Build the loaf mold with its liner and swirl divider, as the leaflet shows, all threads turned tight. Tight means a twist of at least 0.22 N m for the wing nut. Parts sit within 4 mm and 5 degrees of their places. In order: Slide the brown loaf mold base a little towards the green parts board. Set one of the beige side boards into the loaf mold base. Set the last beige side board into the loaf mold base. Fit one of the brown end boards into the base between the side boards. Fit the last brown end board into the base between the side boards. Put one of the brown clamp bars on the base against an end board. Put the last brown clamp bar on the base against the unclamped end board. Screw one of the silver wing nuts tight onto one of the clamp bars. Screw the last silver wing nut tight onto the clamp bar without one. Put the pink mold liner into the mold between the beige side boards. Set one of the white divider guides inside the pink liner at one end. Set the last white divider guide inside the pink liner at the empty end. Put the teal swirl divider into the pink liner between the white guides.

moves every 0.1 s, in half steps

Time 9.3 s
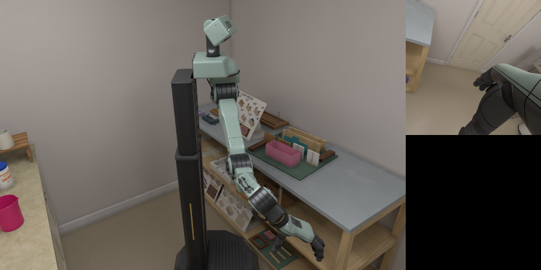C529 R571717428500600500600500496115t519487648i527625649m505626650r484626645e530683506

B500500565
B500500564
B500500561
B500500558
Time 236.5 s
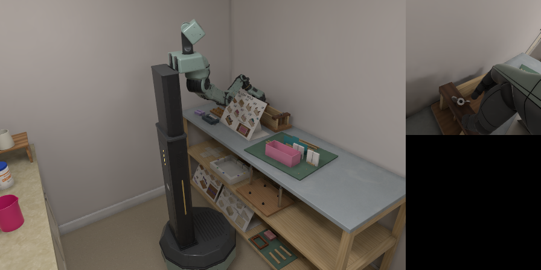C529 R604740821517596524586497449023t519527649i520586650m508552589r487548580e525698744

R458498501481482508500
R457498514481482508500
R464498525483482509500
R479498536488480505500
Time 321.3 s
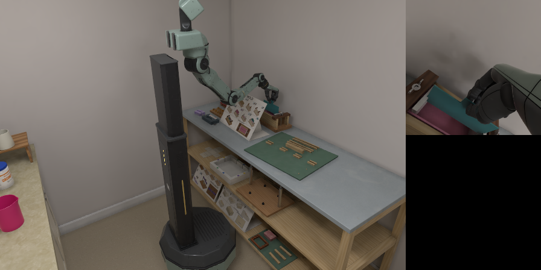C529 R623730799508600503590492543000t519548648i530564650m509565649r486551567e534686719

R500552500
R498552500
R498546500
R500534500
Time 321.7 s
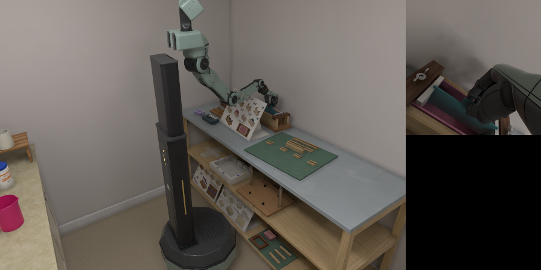C529 R623741799508600503590492543000t520548648i530564650m509565649r486551567e533687718

R500524498
R500516498
R500510500
hold
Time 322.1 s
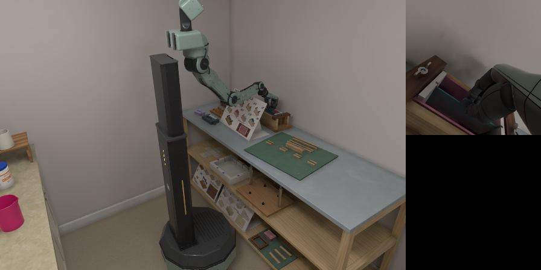C529 R623745799508600503590491543000t519548648i530564650m509565649r486551567e533687718

hold
Rt501511496i499494498m499496498
Rt500504499i500498499m500499499
Rt500499500i500501500m500501500
hold
Rt500499500i500501500m500501500
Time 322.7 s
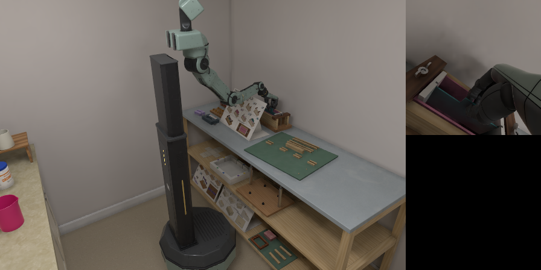C529 R623745799508600503590491543001t519546649i531566650m508566649r486551567e533687718

R500502500t500499500i500501500m500501500
Rt500497500i500503500m500503500
Rt500493500i500507500m500506500r500499504
Rr500499506
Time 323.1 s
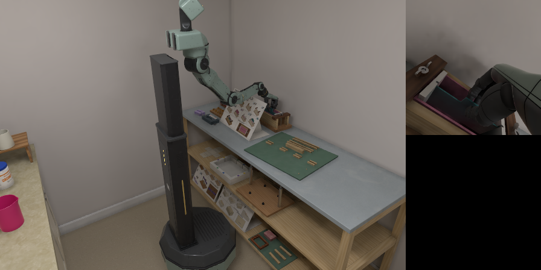C529 R623745799508600503590491543008t519543649i531569650m508570649r486551568e533687718

Rm500504500r501499506
Rr501499507
Rr500499506
R500496500r500499505
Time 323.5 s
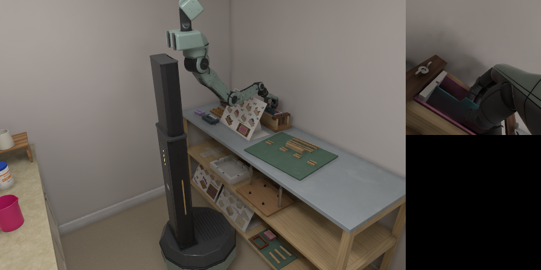C529 R623745799508600503590491543016t519539649i531573650m508574649r487549577e533687718

R500476500
R498450500t500498500i500502500m500502501
R496428498t500495500i500506500m500505501
R491416491t500492500i500509500m500509500
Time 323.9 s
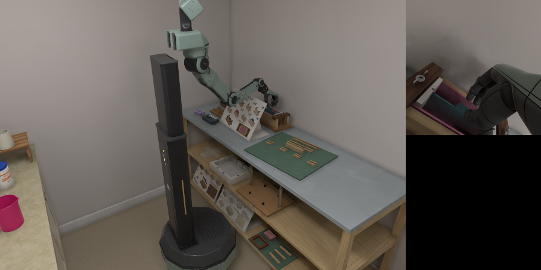C529 R623735799508600504590491543020t519536649i531576650m508576650r487549579e533687718

R480414480t500490500i500510500m500510500
R466416469t500490500i500509500m500510500
R459424463
R459432463
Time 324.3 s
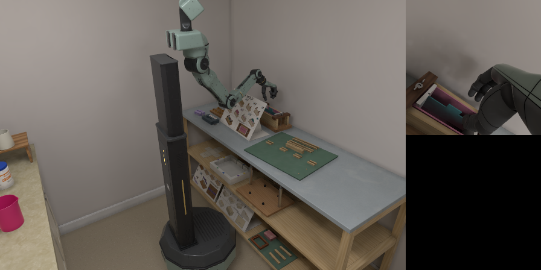C529 R616717793509600504590490543043t519525649i531587650m508588650r487549579e529691715

R470446473
R485460489
R496480498
R500494500
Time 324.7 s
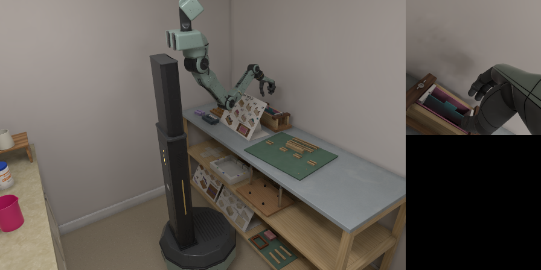C529 R612708789508600504590491543045t519524649i531588650m509589650r487549579e528692714

hold
hold
hold
hold
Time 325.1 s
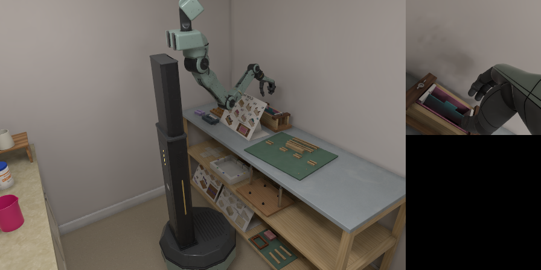C529 R612708789508600503590491543045t519524649i531588650m509589650r487549579e529692714

hold
hold
hold
hold
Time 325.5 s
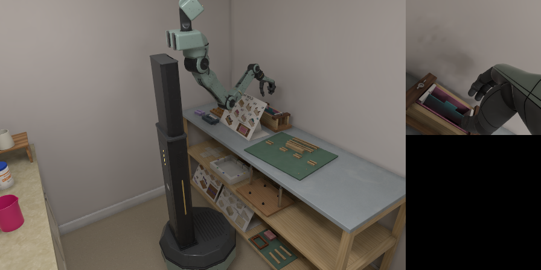C529 R612708789508600503590491543045t519524649i531588650m509589650r487549579e529692714

hold
hold
hold
hold
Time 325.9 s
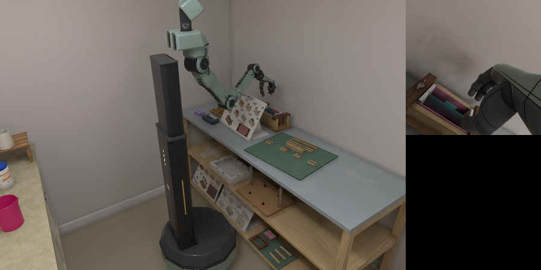C529 R612708789508600503590491543045t519524649i531588650m509589650r487549579e529692714

done
